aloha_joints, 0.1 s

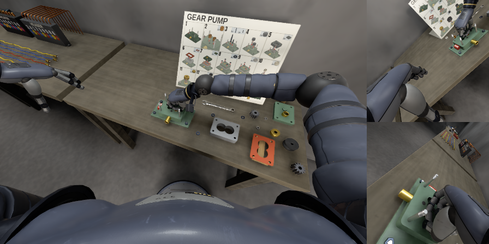R joints 82 25 -102 97 77 -35 6, 501 47 896, 3 6 -100, 34 94 7, 0, tips 17 40 104, 20 50 106, 7 44 66, -10 41 59, -22 41 53. L joints 79 102 -65 121 105 -64 -10, 397 398 1094, 0 0 -100, -87 50 -1, 96, tips 15 12 123, 21 -106 124, 4 -106 125, -13 -107 122, -28 -104 102. Torso joints 710. Base. Head 1 58. Camera 114 0 1407, 53 1 -85, 2 -100 0
[1.376, 1.772, -1.142, 2.106, 1.838, -1.115, -0.178, 1.00, 0.015, 0.012, 0.123, 0.021, -0.106, 0.124, 0.004, -0.106, 0.125, -0.013, -0.107, 0.122, -0.028, -0.104, 0.102, 1.427, 0.444, -1.779, 1.690, 1.336, -0.609, 0.101, 0.00, 0.017, 0.040, 0.104, 0.020, 0.050, 0.106, 0.007, 0.044, 0.066, -0.010, 0.041, 0.059, -0.022, 0.041, 0.053, 0.710, 0.000, 0.000, 0.000, 0.023, 1.019]

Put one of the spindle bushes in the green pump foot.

[1.375, 1.760, -1.140, 2.094, 1.836, -1.121, -0.178, 1.00, 0.015, 0.012, 0.123, 0.021, -0.106, 0.124, 0.004, -0.106, 0.125, -0.013, -0.107, 0.122, -0.028, -0.104, 0.102, 1.405, 0.432, -1.794, 1.663, 1.334, -0.603, 0.087, 0.00, 0.020, 0.059, 0.094, 0.023, 0.034, 0.095, 0.007, 0.045, 0.063, -0.010, 0.042, 0.057, -0.022, 0.042, 0.052, 0.708, 0.000, 0.000, 0.000, 0.023, 1.019]
